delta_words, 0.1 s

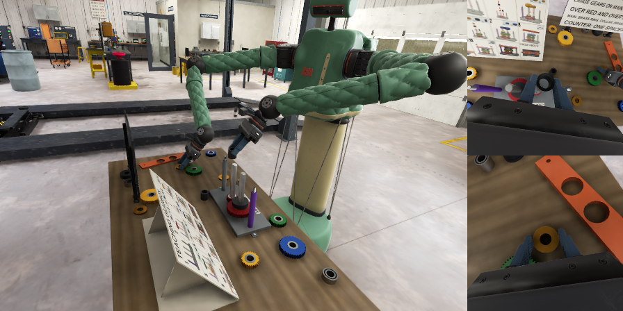R -239 622 1153, -60 78 -17, -28 0 96, 51. L 23 389 861, -60 78 -16, -26 0 97, 32. Base. Camera 1395, 3 43 90, 100 -6 0

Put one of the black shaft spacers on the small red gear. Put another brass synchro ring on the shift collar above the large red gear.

R right 0 close 12 L right 10 down 12 near 4 tipaway 0 close 11 B500500500
